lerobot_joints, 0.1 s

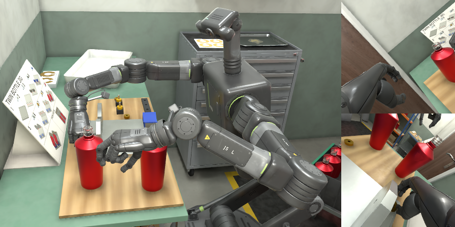R joints 99 11 -87 54 117 -69 -56, 604 32 54, 1 0 -100, -7 100 0, 24, tips 3 31 122, 24 69 125, 6 70 125, -10 40 66, -22 39 59. L joints 119 89 -85 115 82 -53 20, 513 397 238, 41 -8 -91, -89 15 -42, 40, tips 15 -19 124, 24 -75 126, 7 -74 125, -10 -40 66, -21 -39 59. Torso joints 176. Base. Camera 536 1123 762, -19 -87 -46, -98 19 5
{"right_j1.pos": 99.0, "right_j2.pos": 10.7, "right_j3.pos": -86.5, "right_j4.pos": 53.7, "right_j5.pos": 116.9, "right_j6.pos": -69.0, "right_j7.pos": -56.3, "right_grip.pos": 25, "right_thumb_x.pos": 2.9, "right_thumb_y.pos": 30.7, "right_thumb_z.pos": 121.8, "right_index_x.pos": 24.0, "right_index_y.pos": 69.5, "right_index_z.pos": 125.2, "right_middle_x.pos": 5.9, "right_middle_y.pos": 69.8, "right_middle_z.pos": 125.1, "right_ring_x.pos": -9.9, "right_ring_y.pos": 40.0, "right_ring_z.pos": 66.3, "right_little_x.pos": -21.6, "right_little_y.pos": 39.0, "right_little_z.pos": 59.5, "left_j1.pos": 119.4, "left_j2.pos": 89.5, "left_j3.pos": -84.8, "left_j4.pos": 114.6, "left_j5.pos": 81.7, "left_j6.pos": -52.8, "left_j7.pos": 20.3, "left_grip.pos": 42, "left_thumb_x.pos": 14.6, "left_thumb_y.pos": -19.1, "left_thumb_z.pos": 124.1, "left_index_x.pos": 23.8, "left_index_y.pos": -74.6, "left_index_z.pos": 125.5, "left_middle_x.pos": 6.6, "left_middle_y.pos": -74.0, "left_middle_z.pos": 124.9, "left_ring_x.pos": -9.8, "left_ring_y.pos": -40.0, "left_ring_z.pos": 65.8, "left_little_x.pos": -21.3, "left_little_y.pos": -39.3, "left_little_z.pos": 59.4, "t1.pos": 175.8, "forward.pos": 0.0, "left.pos": 0.0, "turn_left.pos": 0.0}

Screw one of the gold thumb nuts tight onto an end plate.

{"right_j1.pos": 98.3, "right_j2.pos": 7.8, "right_j3.pos": -84.7, "right_j4.pos": 46.3, "right_j5.pos": 118.6, "right_j6.pos": -75.6, "right_j7.pos": -65.7, "right_grip.pos": 33, "right_thumb_x.pos": 23.2, "right_thumb_y.pos": 23.0, "right_thumb_z.pos": 124.8, "right_index_x.pos": 23.9, "right_index_y.pos": 69.3, "right_index_z.pos": 125.1, "right_middle_x.pos": 5.9, "right_middle_y.pos": 69.8, "right_middle_z.pos": 125.1, "right_ring_x.pos": -9.9, "right_ring_y.pos": 40.1, "right_ring_z.pos": 66.4, "right_little_x.pos": -21.4, "right_little_y.pos": 39.0, "right_little_z.pos": 59.0, "left_j1.pos": 119.4, "left_j2.pos": 89.4, "left_j3.pos": -84.8, "left_j4.pos": 114.7, "left_j5.pos": 81.6, "left_j6.pos": -52.8, "left_j7.pos": 20.5, "left_grip.pos": 42, "left_thumb_x.pos": 14.7, "left_thumb_y.pos": -19.2, "left_thumb_z.pos": 124.1, "left_index_x.pos": 23.8, "left_index_y.pos": -74.6, "left_index_z.pos": 124.9, "left_middle_x.pos": 6.6, "left_middle_y.pos": -74.1, "left_middle_z.pos": 124.9, "left_ring_x.pos": -9.9, "left_ring_y.pos": -40.1, "left_ring_z.pos": 65.1, "left_little_x.pos": -20.7, "left_little_y.pos": -39.4, "left_little_z.pos": 59.6, "t1.pos": 175.8, "forward.pos": -0.1, "left.pos": 0.0, "turn_left.pos": 0.0}
